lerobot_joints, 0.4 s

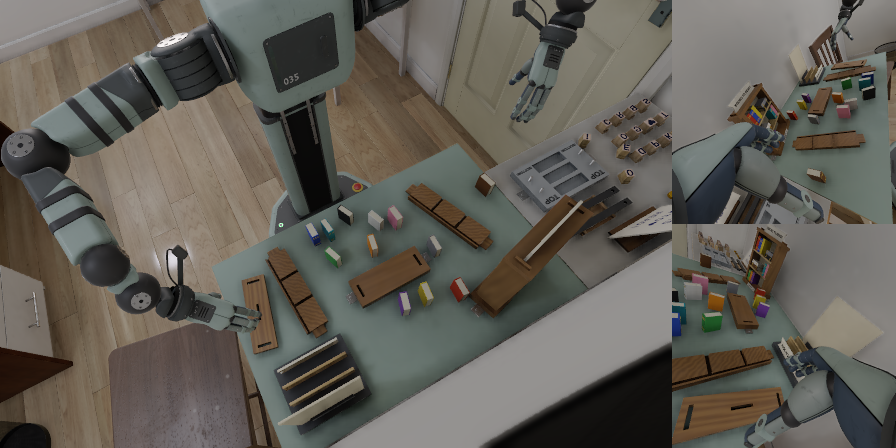R joints 110 80 52 98 39 -26 -94, 434 -354 130, -19 26 -95, 81 58 -1, 81, tips 13 -10 103, 18 89 104, 3 90 105, -11 90 102. L joints 130 98 71 110 79 -29 -97, 354 366 260, -18 -25 -95, -82 57 1, 81, tips 13 10 103, 18 -89 104, 3 -89 105, -11 -90 102. Torso joints 766. Base. Camera 745 -206 891, -44 14 -89, 46 88 -9
{"right_j1.pos": 110.3, "right_j2.pos": 80.0, "right_j3.pos": 52.2, "right_j4.pos": 98.0, "right_j5.pos": 39.3, "right_j6.pos": -26.1, "right_j7.pos": -94.5, "right_grip.pos": 100, "right_thumb_x.pos": 12.5, "right_thumb_y.pos": -10.3, "right_thumb_z.pos": 103.3, "right_index_x.pos": 17.7, "right_index_y.pos": 89.0, "right_index_z.pos": 104.3, "right_middle_x.pos": 3.3, "right_middle_y.pos": 89.6, "right_middle_z.pos": 105.3, "right_ring_x.pos": -10.6, "right_ring_y.pos": 89.9, "right_ring_z.pos": 102.2, "left_j1.pos": 130.4, "left_j2.pos": 98.1, "left_j3.pos": 70.6, "left_j4.pos": 110.1, "left_j5.pos": 79.4, "left_j6.pos": -28.8, "left_j7.pos": -97.1, "left_grip.pos": 100, "left_thumb_x.pos": 12.6, "left_thumb_y.pos": 10.3, "left_thumb_z.pos": 103.3, "left_index_x.pos": 17.8, "left_index_y.pos": -89.0, "left_index_z.pos": 104.3, "left_middle_x.pos": 3.4, "left_middle_y.pos": -89.5, "left_middle_z.pos": 105.3, "left_ring_x.pos": -10.6, "left_ring_y.pos": -90.1, "left_ring_z.pos": 102.1, "t1.pos": 766.1, "forward.pos": 0.0, "left.pos": 0.0, "turn_left.pos": 0.0}

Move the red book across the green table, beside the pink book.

{"right_j1.pos": 110.1, "right_j2.pos": 80.3, "right_j3.pos": 52.0, "right_j4.pos": 97.0, "right_j5.pos": 39.0, "right_j6.pos": -26.9, "right_j7.pos": -95.0, "right_grip.pos": 100, "right_thumb_x.pos": 12.5, "right_thumb_y.pos": -10.3, "right_thumb_z.pos": 103.3, "right_index_x.pos": 17.8, "right_index_y.pos": 89.0, "right_index_z.pos": 104.3, "right_middle_x.pos": 3.3, "right_middle_y.pos": 89.6, "right_middle_z.pos": 105.3, "right_ring_x.pos": -10.6, "right_ring_y.pos": 89.9, "right_ring_z.pos": 102.2, "left_j1.pos": 130.8, "left_j2.pos": 97.9, "left_j3.pos": 70.8, "left_j4.pos": 111.8, "left_j5.pos": 79.1, "left_j6.pos": -28.3, "left_j7.pos": -95.0, "left_grip.pos": 100, "left_thumb_x.pos": 12.6, "left_thumb_y.pos": 10.3, "left_thumb_z.pos": 103.3, "left_index_x.pos": 17.8, "left_index_y.pos": -89.0, "left_index_z.pos": 104.3, "left_middle_x.pos": 3.4, "left_middle_y.pos": -89.5, "left_middle_z.pos": 105.3, "left_ring_x.pos": -10.6, "left_ring_y.pos": -90.1, "left_ring_z.pos": 102.1, "t1.pos": 766.1, "forward.pos": -1.6, "left.pos": 59.2, "turn_left.pos": 0.6}
